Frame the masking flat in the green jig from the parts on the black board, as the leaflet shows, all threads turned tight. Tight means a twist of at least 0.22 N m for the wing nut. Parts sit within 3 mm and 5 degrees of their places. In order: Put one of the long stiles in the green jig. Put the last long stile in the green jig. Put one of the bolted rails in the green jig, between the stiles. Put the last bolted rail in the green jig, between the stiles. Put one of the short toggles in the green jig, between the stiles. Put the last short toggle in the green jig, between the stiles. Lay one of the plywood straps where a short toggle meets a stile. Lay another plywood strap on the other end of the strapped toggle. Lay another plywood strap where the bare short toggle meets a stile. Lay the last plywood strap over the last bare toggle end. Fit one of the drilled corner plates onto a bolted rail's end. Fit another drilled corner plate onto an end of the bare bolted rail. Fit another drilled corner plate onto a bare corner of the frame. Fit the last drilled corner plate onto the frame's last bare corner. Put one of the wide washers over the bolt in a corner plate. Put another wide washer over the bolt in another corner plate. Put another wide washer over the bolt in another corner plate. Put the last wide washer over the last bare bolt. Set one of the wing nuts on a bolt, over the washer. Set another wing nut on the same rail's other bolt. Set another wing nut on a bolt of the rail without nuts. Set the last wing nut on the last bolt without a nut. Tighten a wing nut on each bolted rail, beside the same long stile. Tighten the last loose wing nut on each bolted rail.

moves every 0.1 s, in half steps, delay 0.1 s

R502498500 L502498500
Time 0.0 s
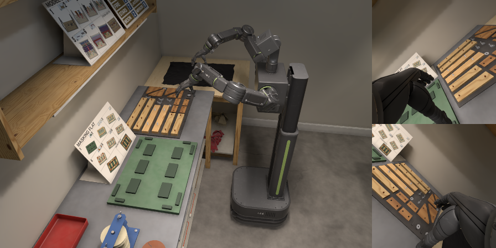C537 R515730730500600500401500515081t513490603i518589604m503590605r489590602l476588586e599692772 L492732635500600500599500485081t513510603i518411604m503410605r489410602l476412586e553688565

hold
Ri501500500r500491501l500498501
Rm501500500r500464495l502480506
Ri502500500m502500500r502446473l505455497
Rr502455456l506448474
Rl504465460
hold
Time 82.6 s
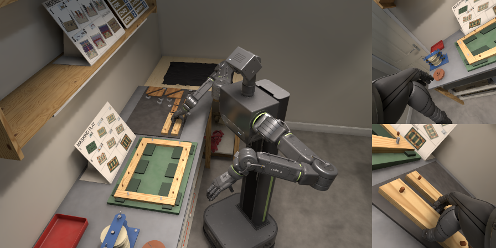C537 R476804659500600500402501519039t513513604i520564605m505564605r491534554l482533549e553720689 L527738452500600500597500522081t513510603i518411604m503410605r489410602l476412586e622713450

Rt503534489i498481496m499483495r500500498l501501498
Rr500500498l501500498
Rm499482494r500500498
Rr500500498l500500498
hold
Rr500500498l500500498
hold
Rt502534488m500483494r500501498l501499501
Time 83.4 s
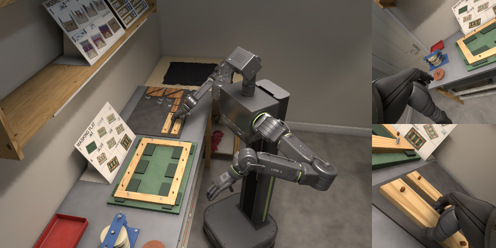C537 R475803659500600500402500519038t513514605i519564605m505564605r492534549l482533545e553720689 L527738452500600500597500522081t513510603i518411604m503410605r489410602l476412586e622713450

Rl501499501
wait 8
R502482500
R502458500
R500424498e520454500
R495400492500496500500
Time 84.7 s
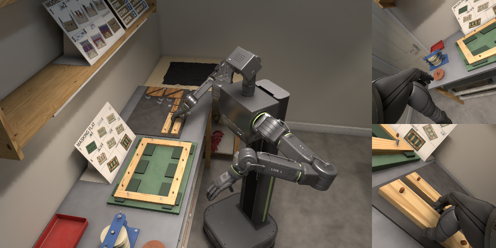C537 R475801659500600499402500519038t512514604i519564605m505564605r492535548l483532545e554718689 L527738452500600500597500522081t513510603i518411604m503410605r489410602l476412586e622713450

R478398466500482500500
R460412438500464500500
R441442409500448500500
R429470393500440500500
R424488385500436500500e373502501
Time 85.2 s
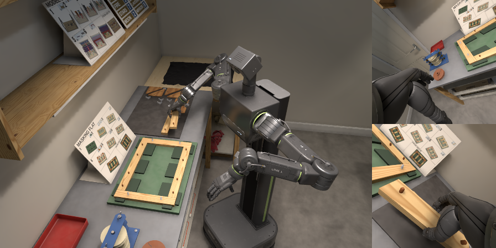C537 R470783651501600500400501504038t512514604i519564605m505564605r492535548l483532545e549706689 L528738452500600500597500522081t513510603i518411604m503410605r489410602l476412586e623712450

R424496381500434502500e371514493
R428498379498432502500
R433496376498432502500
R447498371498432500500
R463498367498432500500
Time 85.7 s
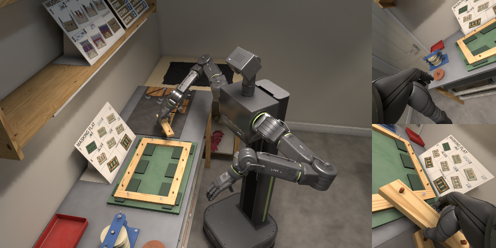C537 R455782627501600500409501459038t512514604i519564605m505564605r492535548l483532545e523708688 L527738452500600500597500522081t513510603i518411604m503410605r489410602l476412586e622713450

R480498361498432502500
R496496360498432502500
R504496359498432502500
R508498360498432500500
R510502360498434500500e402532421
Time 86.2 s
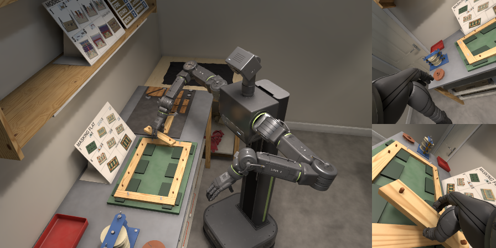C537 R450782599501600500439501421038t512514604i519564605m505564605r492535548l483532545e500714679 L527738452500600500597500522081t513510603i518411604m503410605r489410602l476412586e622713450

R510508364500436500500e405530413
R509530387500448502500e419528416
R508552417500460502500
R505560453
R504552481498490500500
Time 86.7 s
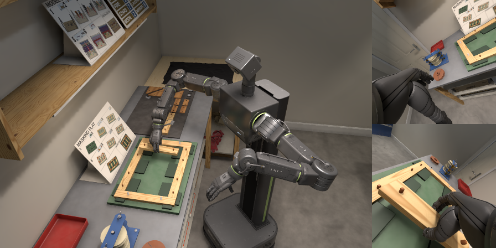C537 R451786574500600501476501403038t512514604i519564605m505564605r492535548l483532545e482721662 L527739452500600500597500522081t513510603i518411604m503410605r489410602l476412586e623713450

R504532498
R502516502
hold
hold
hold
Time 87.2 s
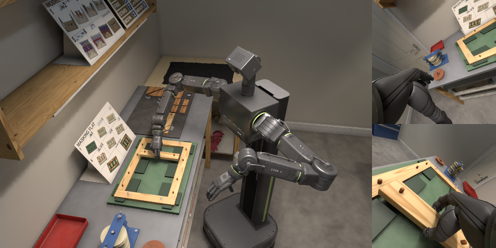C537 R451793571500600500480500402038t512514604i519564605m505564605r492535548l483532545e480724659 L527738452500600500597500522081t513510603i518411604m503410605r489410602l476412586e623713450

R502498502
hold
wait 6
R502502500497500494500
R504506500497500488500
R504510500
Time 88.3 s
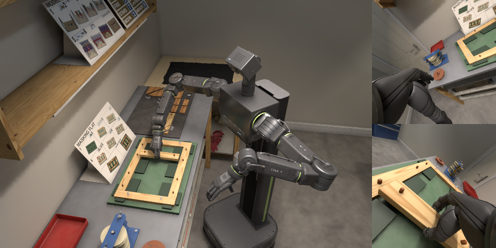C537 R452794571502600500480500402038t512514604i519564605m505564605r492535548l483532545e480724659 L527738452500600500597500522081t513510603i518411604m503410605r489410602l476412586e623713450

R502512500497500494500
R502512500
R500510500
R498508502
R498506502500500502500
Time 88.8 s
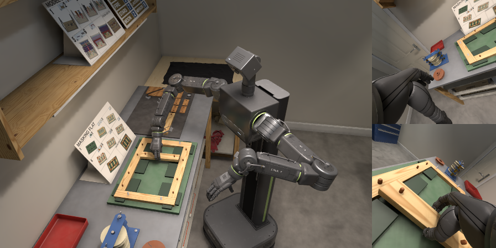C537 R452796571506600498480499402038t512514604i519564605m505564605r492535548l483532545e480725658 L527738452500600500597500522081t513510603i518411604m503410605r489410602l476412586e623713450

R500508502500500504500
R502510500501500506500
R504512500501500508500
R504514502
R502514502
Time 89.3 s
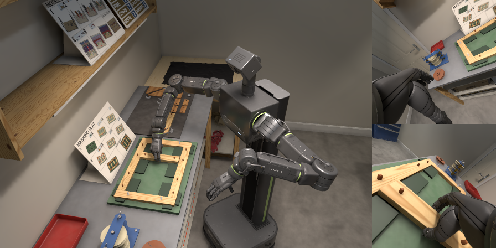C537 R451798571502600499480499402038t512514604i519564605m505564605r492535548l483532545e479726658 L527738452500600500597500522081t513510603i518411604m503410605r489410602l476412586e623713450

R502514502
R502514502
R502510502
R502506502
hold
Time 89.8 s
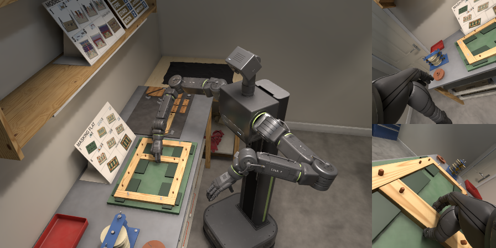C537 R451801571501600499480499402038t512514604i519564605m505564605r492535548l483532545e479727657 L527738452500600500597500522081t513510603i518411604m503410605r489410602l476412586e623713450

hold
Rt503531490i499483496m500485495l500500501
Rt501515497i499492499m500493498l500500501
Rt500499500i500501500m500500501l501500500
Rm500501500l500500499
Rt500499500i500502500m500502500
Rt500499500i500502500m500502500
Rt500497500i500504500m500504500
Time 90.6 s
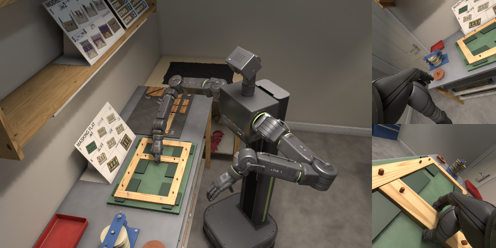C537 R452801571501600499480499402043t512511604i519566605m505566605r492535548l482532545e479727657 L527739452500600500597500522081t513510603i518411604m503410605r489410602l476412586e623713450

Rt501492500i500508500m500509500r500499502l501500501
Rt501495500i500506500m500510500r500499505l500501503
Ri500502500m500509500
Rt500501500l500500503
R500486500r500499502
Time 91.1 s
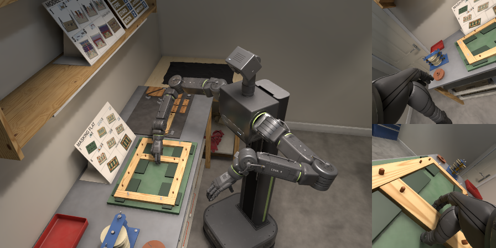C537 R452801571502600499480499402057t513505604i519573605m505576605r492534552l482533547e479727657 L527738452500600500597500522081t513510603i518411604m503410605r489410602l476412586e623713450

R500468502r500500502
R501436506502502502500i501500500m500497500l500500501
R499408512502506504500m500495500
R494402539502520504500m500495500r500500501l500501501
R485416574500536502500
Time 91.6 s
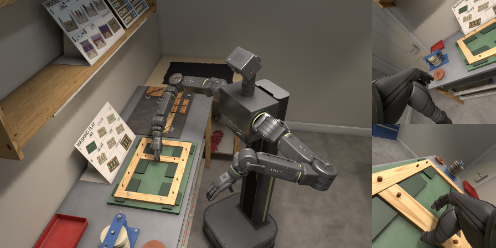C537 R451793572501600500479500402055t512506604i520572605m505576605r492534555l482532549e480724660 L527738452500600500597500522081t513510603i518411604m503410605r489410602l476412586e623713450

R477444607500550500500m500498500
R473470627500558500500
R469488636500564500500
R470496638500566500500
R474498637500566500500
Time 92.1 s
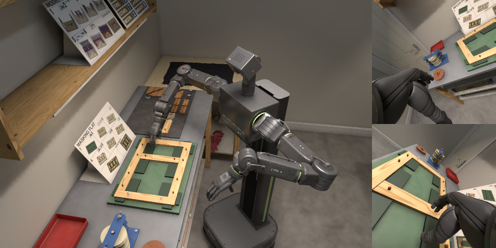C537 R447782592500600500448499414053t512506604i520572605m505572605r492534555l482533550e494716674 L527738452500600500597500522081t513510603i518411604m503410605r489410602l476412586e623713450

R480498639502566500500e577476547 Le500498500
R494498639502568500500
R510498640502568500500
R530500638500568500500
R544500634500566500500
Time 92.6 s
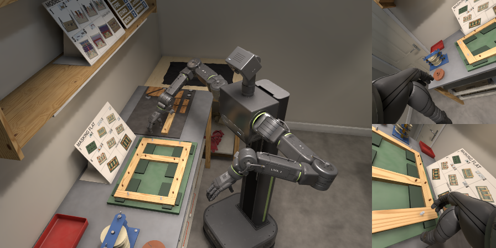C537 R443782620500600500415500448053t512506604i520572605m505572605r492534555l482533550e510711684 L527738452500600500597500522081t513510603i518411604m503410605r489410602l476412586e623712450

R551500632500566500500
R555500629502566500500e605486522
R555504629502566500500
R555510627502566500500
R547532608500554500500
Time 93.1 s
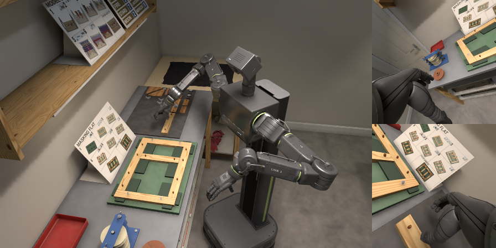C537 R453782647500600500400500492053t512506604i520572605m505572605r492534555l482533550e531706689 L527738452500600500597500522081t513510603i518411604m503410605r489410602l476412586e623712450

R536558579500540500500
R521570546
R510562521502510500500
R503542506
hold
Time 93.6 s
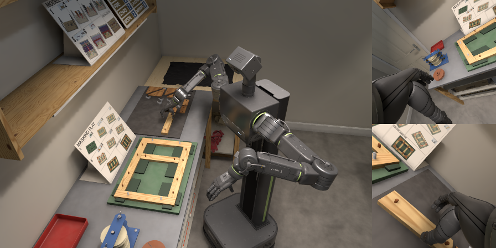C537 R459792662500600500402500519053t512506604i520572605m505572605r492534555l482533550e539709690 L527738452500600500597500522081t513510603i518411604m503410605r489410602l476412586e623712450

hold
hold
hold
hold
hold
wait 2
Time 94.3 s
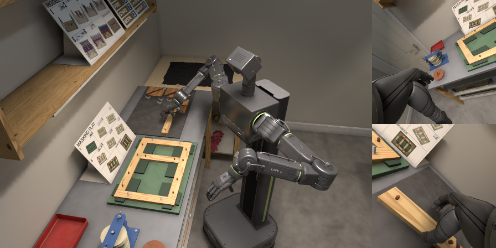C537 R459795662500600501402500519053t512506604i520572605m505572605r492534555l482533550e538711690 L527738452500600500597500522081t513510603i518411604m503410605r489410602l476412586e623712450

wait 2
R500510502
R500522502498500498500
R500534502e486520499 Le500498500
R500540500
R500538500
R500532500
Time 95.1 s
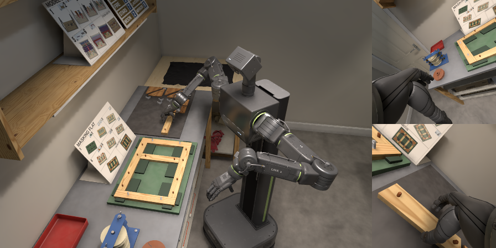C537 R459799663501600500402501520053t512506604i520572605m505572605r492534555l482533550e536713690 L527738452500600500597500522081t513510603i518411604m503410605r489410602l476412586e623712450

hold
hold
R502502500
hold
hold
hold
